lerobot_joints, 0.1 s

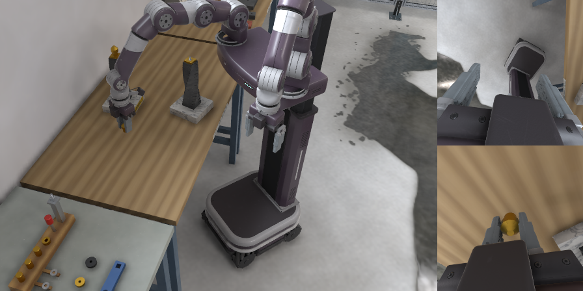R joints -2 72 -5 76 1 36 -16, 566 -166 87, 2 1 -100, 31 -95 0, 29. L joints 35 5 10 124 0 40 -19, 303 358 322, 1 0 -100, 29 -96 0, 94. Torso joints 854. Base. Camera 928 1070 1224, -39 -59 -71, -85 53 2
{"right_j1.pos": -2.3, "right_j2.pos": 71.7, "right_j3.pos": -4.9, "right_j4.pos": 76.3, "right_j5.pos": 0.6, "right_j6.pos": 35.8, "right_j7.pos": -16.4, "right_grip.pos": 31, "left_j1.pos": 35.4, "left_j2.pos": 5.2, "left_j3.pos": 10.0, "left_j4.pos": 124.2, "left_j5.pos": 0.4, "left_j6.pos": 40.3, "left_j7.pos": -18.5, "left_grip.pos": 100, "t1.pos": 853.6, "forward.pos": 0.0, "left.pos": 0.0, "turn_left.pos": 0.0}

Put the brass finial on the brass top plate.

{"right_j1.pos": -1.2, "right_j2.pos": 61.1, "right_j3.pos": -2.6, "right_j4.pos": 88.0, "right_j5.pos": 0.4, "right_j6.pos": 33.4, "right_j7.pos": -35.1, "right_grip.pos": 21, "left_j1.pos": 35.3, "left_j2.pos": 5.2, "left_j3.pos": 10.0, "left_j4.pos": 124.1, "left_j5.pos": 0.4, "left_j6.pos": 40.3, "left_j7.pos": -18.5, "left_grip.pos": 100, "t1.pos": 853.6, "forward.pos": -0.1, "left.pos": 0.0, "turn_left.pos": 0.0}
